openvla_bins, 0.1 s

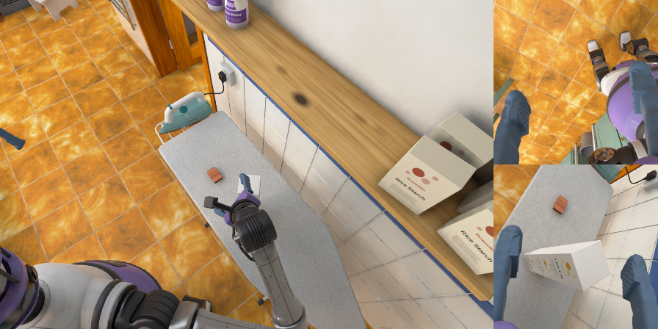R -40 83 762, -27 -24 93, 59 -80 -3, 100. L -682 -64 778, 2 46 89, 99 12 -9, 100. Camera 2010, -2 -46 -89

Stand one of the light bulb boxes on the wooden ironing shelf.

133 131 128 131 130 153 255 128 128 128 128 128 128 255
